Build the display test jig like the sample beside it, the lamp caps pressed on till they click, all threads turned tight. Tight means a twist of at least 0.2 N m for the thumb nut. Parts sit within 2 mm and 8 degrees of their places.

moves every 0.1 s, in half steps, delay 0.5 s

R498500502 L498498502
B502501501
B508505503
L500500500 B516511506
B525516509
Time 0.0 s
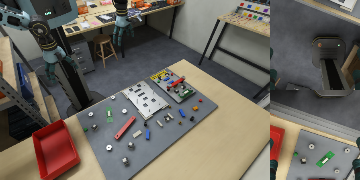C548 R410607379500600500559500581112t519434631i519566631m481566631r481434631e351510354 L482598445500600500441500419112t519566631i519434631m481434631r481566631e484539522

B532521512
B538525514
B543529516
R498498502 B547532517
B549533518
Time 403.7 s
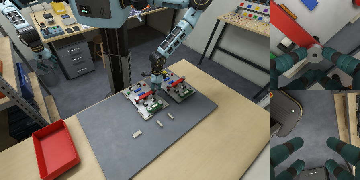C548 R369629416497600509407500464031t519477631i519524631m481524631r481477631e324556469 L532656394509600498521500598017t520516630i519483630m481495630r481504631e570544423

Lt498474487i501540473
Li501540473
Li501540473
L498498500498504502500i501540472
L498498498500520502500i502540472
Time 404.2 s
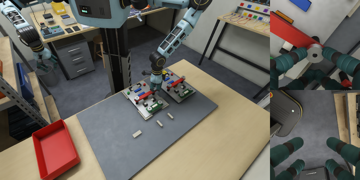C548 R369629416497600509407500464031t519477631i519524631m481524631r481477631e324556469 L532656393508600497538500592017t520516630i519483630m481495630r481504631e570544423

L497498496500536500500i502540472
L497498496500532500500i502540472
L497498496500520500500i502540472
Li502540472
Li502540472
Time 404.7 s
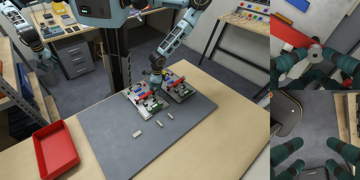C548 R369629416497600509407500464031t519477631i519524631m481524631r481477631e324556469 L532656393508600496541500591017t519516630i519483630m481495630r481504631e570544423

Li502540472
Li502540472
Lt500486495i501523490m500522487r500478487
L500496500t500499500i500499500m500499500r500499500
Lt500502500i500498500m500498500r500502500
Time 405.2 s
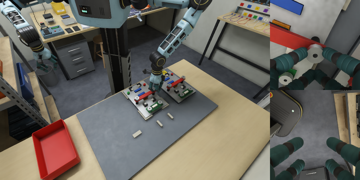C548 R369629416497600509407500464031t519477631i519524631m481524631r481477631e324556469 L531656392507600495555500583017t519516630i519483630m481495630r481504631e570544423

Lt499504500i500496500m500496500r500504500
Lt499508500i500492500m500487500r500513500
Lt499509500i500492500m500485500r500516500
L500498502i500497500
Lt500500501r500509500
L500496502t500496501
L500482502
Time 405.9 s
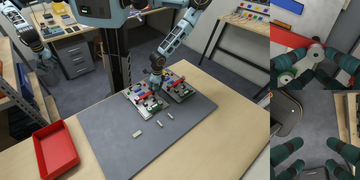C548 R368629416497600509407500464031t519477631i519524631m481524631r481477631e324556469 L531655392507600495556500583024t519521630i519480631m481491631r481507631e570544423

L496464501m500499500
L477430494
L449402484t500505500i500495501m500494500r500506500
L408386468t500517500i500483501m500482500r500518500
L373386455t500519500i500482501m500481500r500519500
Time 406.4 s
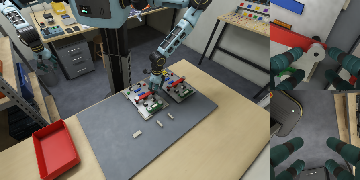C548 R369629416497600509407500464031t519477631i519524631m481524631r481477631e324556469 L531655392507600495556500583033t518525631i519476631m481477631r481523631e571544423

L360414449i500485500
L369448452
L403476465
L442490481
L473494494
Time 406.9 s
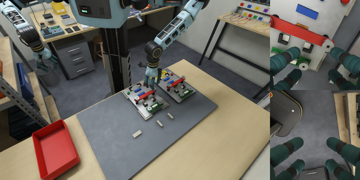C548 R369629416497600509407500464031t519477631i519524631m481524631r481477631e324556469 L522638388507600495556500583048t518533632i519468632m481468631r481532632e571540426

hold
L498498502
hold
hold
hold
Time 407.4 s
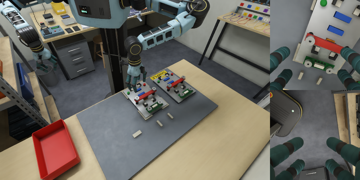C548 R368629415497600509407500464031t519477631i519524631m481524631r481477631e324556469 L501629379508600495556500583070t518543632i519457631m481458631r481543631e565553411

hold
hold
hold
hold
hold
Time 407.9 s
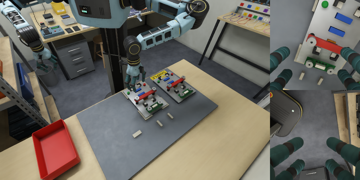C548 R368629416497600509407500464031t519477631i519524631m481524631r481477631e324556469 L500629379507600495556500583070t518543632i519457631m481457631r481543631e564554410

hold
hold
hold
hold
hold
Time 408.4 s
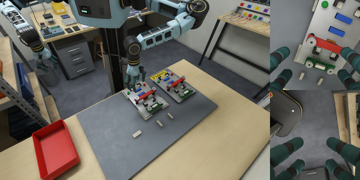C548 R368629416497600509407500464031t519477631i519524631m481524631r481477631e324555469 L500629379507600495556500583070t518543632i519457631m481457631r481543631e564553410

hold
hold
hold
hold
hold
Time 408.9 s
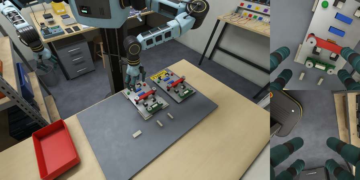C548 R368629416497600509407500464031t519477631i519524631m481524631r481477631e324556469 L500629379507600495556500583070t518543632i519457631m481457631r481543631e564553410

done
